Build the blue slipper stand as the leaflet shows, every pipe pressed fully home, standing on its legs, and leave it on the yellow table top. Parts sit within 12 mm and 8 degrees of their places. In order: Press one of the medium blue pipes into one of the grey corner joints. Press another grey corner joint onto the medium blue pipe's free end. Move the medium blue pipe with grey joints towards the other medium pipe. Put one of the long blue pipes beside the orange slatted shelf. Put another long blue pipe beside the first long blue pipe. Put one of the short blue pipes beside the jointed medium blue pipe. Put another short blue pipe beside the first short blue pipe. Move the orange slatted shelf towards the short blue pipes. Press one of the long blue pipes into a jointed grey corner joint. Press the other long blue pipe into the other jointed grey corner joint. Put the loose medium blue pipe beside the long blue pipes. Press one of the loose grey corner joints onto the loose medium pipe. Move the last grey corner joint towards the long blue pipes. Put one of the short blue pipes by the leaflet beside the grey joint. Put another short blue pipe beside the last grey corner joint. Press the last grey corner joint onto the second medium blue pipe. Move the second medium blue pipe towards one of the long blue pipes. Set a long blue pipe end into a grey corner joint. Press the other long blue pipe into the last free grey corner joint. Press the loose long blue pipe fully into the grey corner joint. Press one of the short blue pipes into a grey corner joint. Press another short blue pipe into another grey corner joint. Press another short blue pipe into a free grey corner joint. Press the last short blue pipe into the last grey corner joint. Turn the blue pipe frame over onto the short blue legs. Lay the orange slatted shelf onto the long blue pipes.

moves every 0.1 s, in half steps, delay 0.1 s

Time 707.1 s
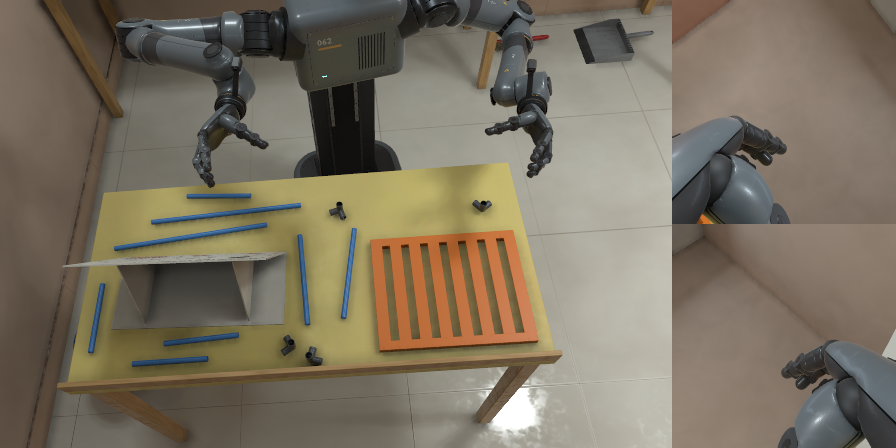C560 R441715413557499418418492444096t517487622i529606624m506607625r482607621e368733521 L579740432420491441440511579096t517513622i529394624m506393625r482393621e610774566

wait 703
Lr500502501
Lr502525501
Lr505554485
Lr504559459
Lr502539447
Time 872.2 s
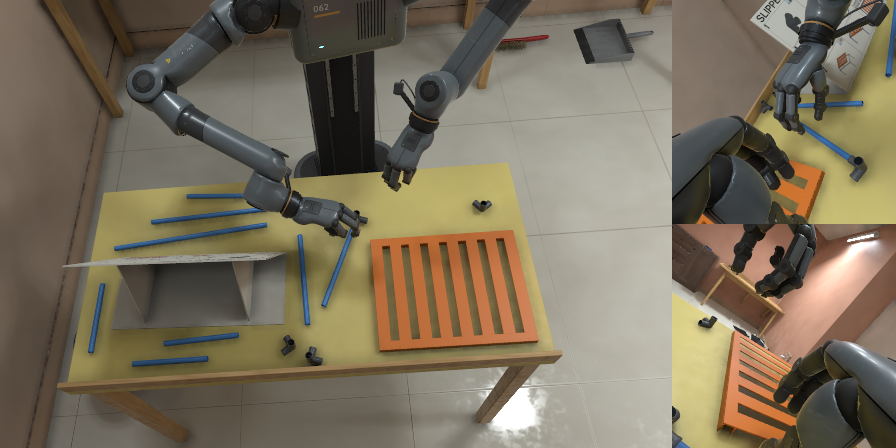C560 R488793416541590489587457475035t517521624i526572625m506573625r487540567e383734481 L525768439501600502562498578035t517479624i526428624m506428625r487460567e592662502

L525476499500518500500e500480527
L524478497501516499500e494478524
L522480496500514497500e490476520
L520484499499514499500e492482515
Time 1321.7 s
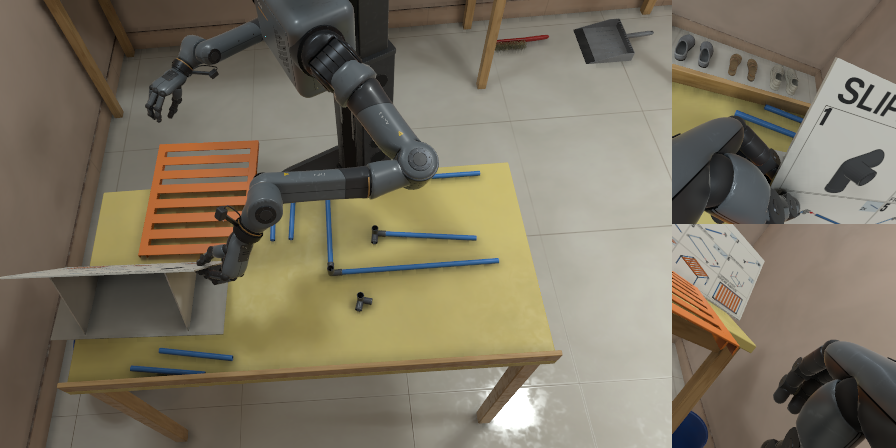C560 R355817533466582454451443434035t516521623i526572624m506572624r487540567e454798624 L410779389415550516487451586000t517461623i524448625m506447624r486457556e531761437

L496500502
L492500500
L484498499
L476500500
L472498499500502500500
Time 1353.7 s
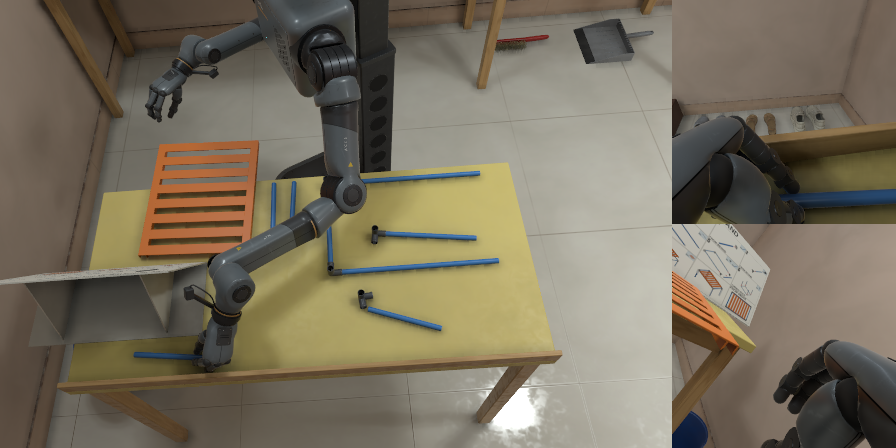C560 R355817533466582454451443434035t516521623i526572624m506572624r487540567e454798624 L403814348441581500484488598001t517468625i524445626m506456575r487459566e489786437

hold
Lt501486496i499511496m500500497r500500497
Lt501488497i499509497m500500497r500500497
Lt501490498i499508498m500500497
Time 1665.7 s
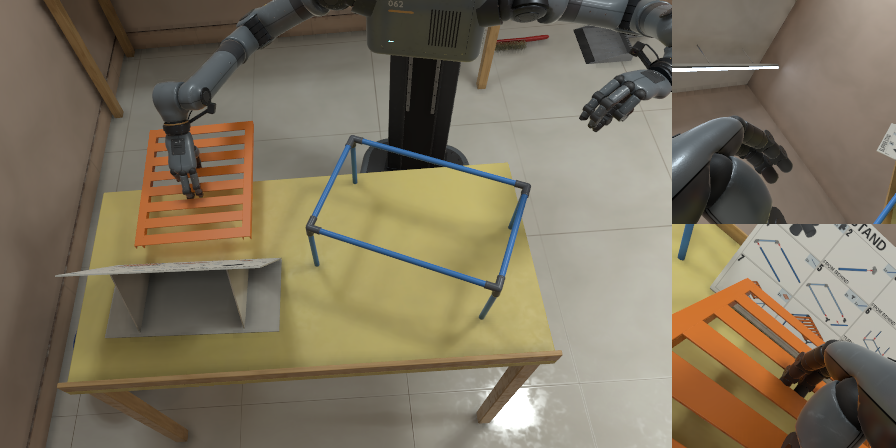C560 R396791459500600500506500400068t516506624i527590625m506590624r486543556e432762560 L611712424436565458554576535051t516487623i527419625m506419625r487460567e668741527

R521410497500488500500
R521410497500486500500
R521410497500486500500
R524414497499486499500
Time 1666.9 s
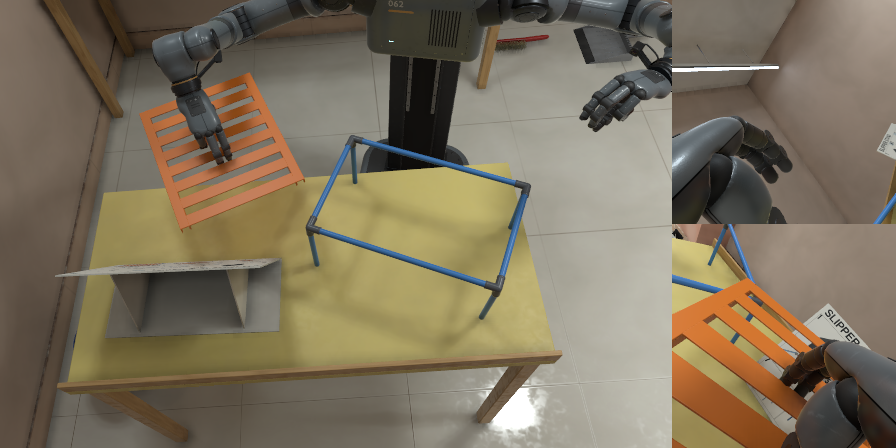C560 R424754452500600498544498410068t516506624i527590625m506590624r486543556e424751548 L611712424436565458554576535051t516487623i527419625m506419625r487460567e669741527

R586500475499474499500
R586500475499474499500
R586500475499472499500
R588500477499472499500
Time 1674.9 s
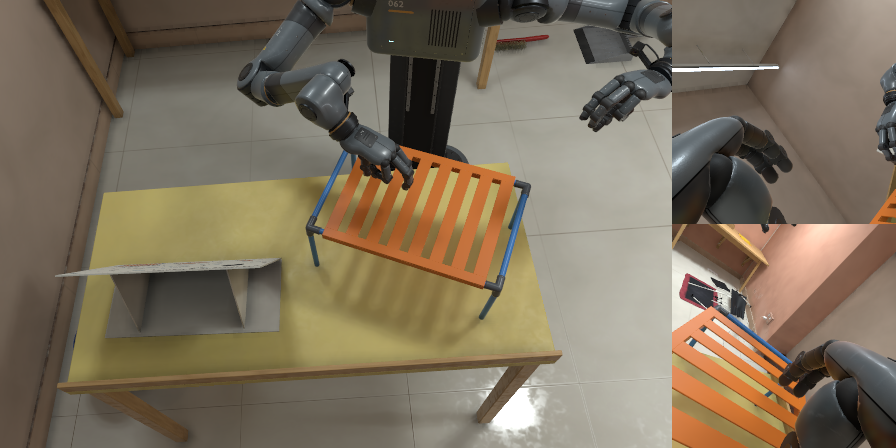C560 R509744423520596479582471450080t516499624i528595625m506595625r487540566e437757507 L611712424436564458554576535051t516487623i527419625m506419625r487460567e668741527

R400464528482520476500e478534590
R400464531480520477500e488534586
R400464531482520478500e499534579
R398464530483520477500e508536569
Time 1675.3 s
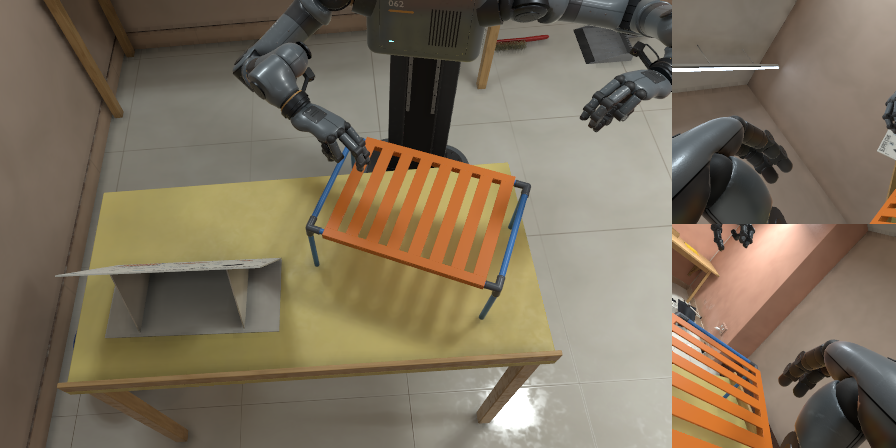C560 R488736429532587462567451444080t516499624i528595625m506595625r487540566e434764526 L611712424436564458554576535051t516487623i527419625m506419625r487460567e668741527

R400464528482522476500
R401466530482520476500
R404466530483520477500
R409470526485518478500
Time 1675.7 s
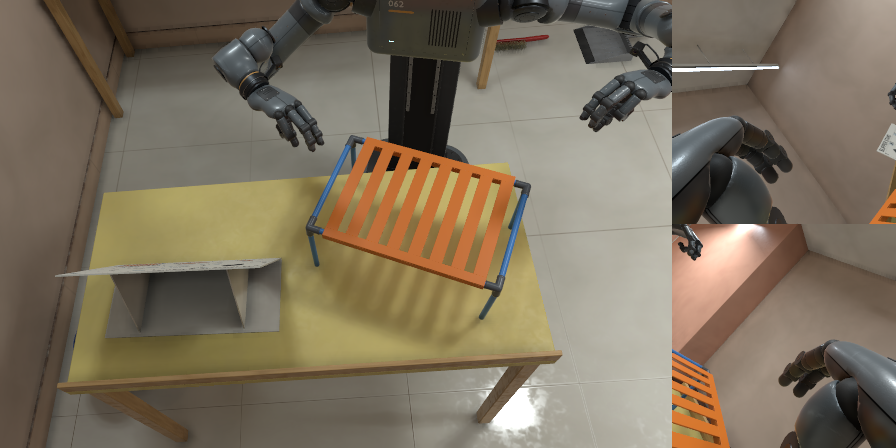C560 R467727434540574445548432444080t516499624i528595625m506595625r487540566e438772538 L611712424436564458554576535051t516487623i527419625m506419625r487460567e669741527

R432478519488514484500
R457486512492510491500
R480494504497504495500
R494498500
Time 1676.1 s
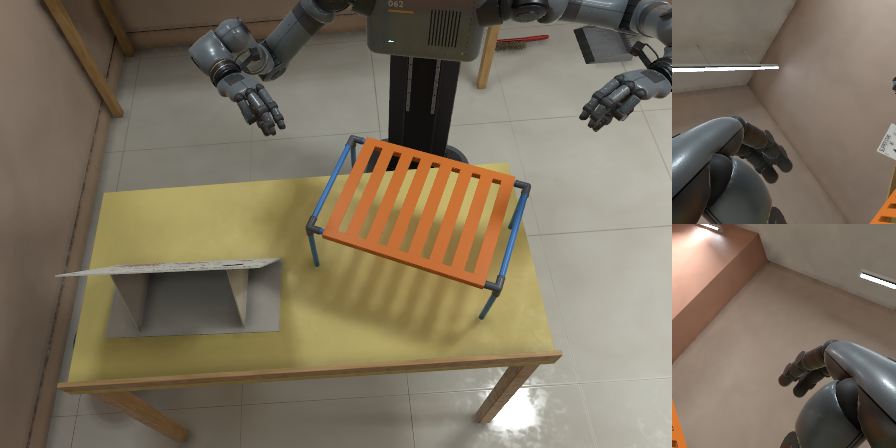C560 R455722438541565436535424446080t516499624i528595625m506595625r487540566e441774540 L611712424436564458554576535051t516487623i527419625m506419625r487460567e669741527

R500500500500500500500
R500500500
hold
hold
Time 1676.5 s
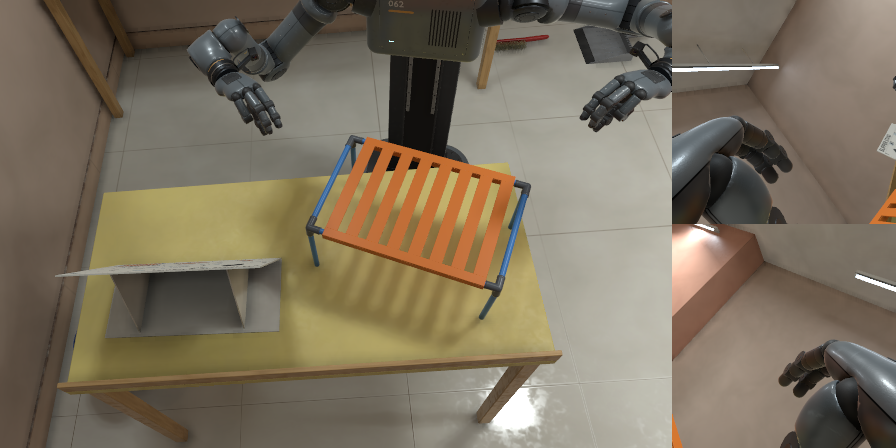C560 R454722438541564436535423446080t516499624i528595625m506595625r487540566e441774540 L611712424436564458554576535051t516487623i527419625m506419625r487460567e669741527

hold
hold
hold
hold
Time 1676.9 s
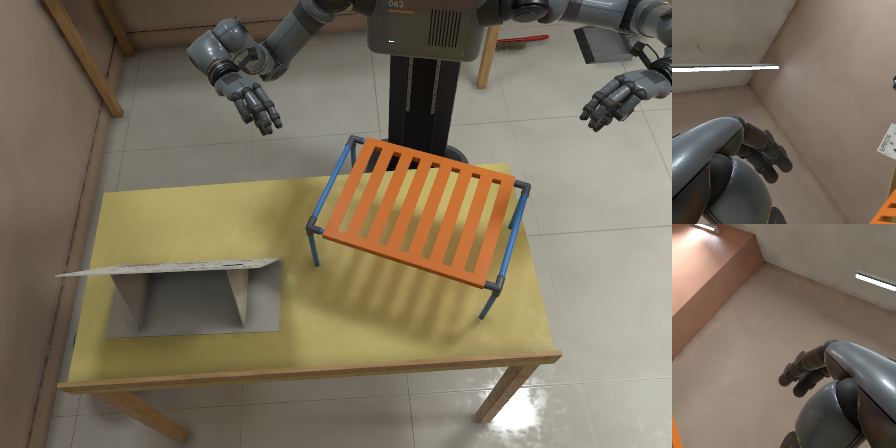C560 R454722438541564436535424446080t516499624i528595625m506595625r487540566e441774540 L611712424436565458554576535051t516487623i527419625m506419625r487460567e669741527

done
